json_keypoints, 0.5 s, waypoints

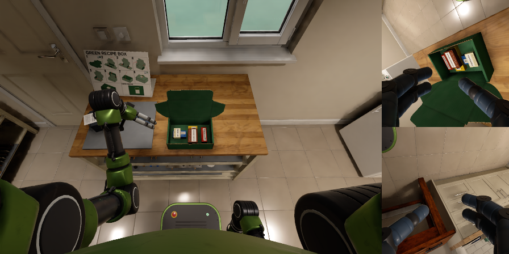R 3 -251 847, -52 -45 -73, 25 -89 37, 45, tips 0 -32 145, 12 31 147, -12 31 147. L 488 187 1111, -1 -65 -76, 52 64 -56, 36, tips 0 27 146, 12 -26 147, -12 -26 146. Base. Head 0 60. Camera 98 -1 1756, 50 0 -87, 0 -100 0
{"right": {"points": [65.1, -196.9, 934.6, -5.3, -221.4, 835.0, 11.2, -279.9, 859.2], "thumb": [0.0, -31.8, 145.3], "index": [11.5, 30.7, 146.6], "middle": [-11.5, 30.7, 146.8]}, "left": {"points": [489.4, 265.4, 1201.8, 503.1, 205.2, 1095.1, 473.6, 168.9, 1126.7], "thumb": [0.0, 27.3, 145.7], "index": [11.5, -26.3, 146.8], "middle": [-11.5, -26.2, 146.3]}, "base": [0.0, 0.0, 0.000], "head": [-0.001, 1.046]}

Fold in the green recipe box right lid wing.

{"right": {"points": [194.3, -178.6, 945.9, 157.3, -208.9, 831.1, 180.1, -264.9, 857.4], "thumb": [0.0, -32.3, 145.2], "index": [11.5, 31.2, 146.5], "middle": [-11.5, 31.0, 146.9]}, "left": {"points": [516.7, 266.4, 1148.3, 536.0, 172.9, 1070.2, 530.8, 147.0, 1120.8], "thumb": [0.0, 27.8, 146.0], "index": [11.5, -26.7, 146.9], "middle": [-11.5, -26.7, 146.6]}, "base": [-0.2, 0.1, 0.000], "head": [-0.003, 1.046]}
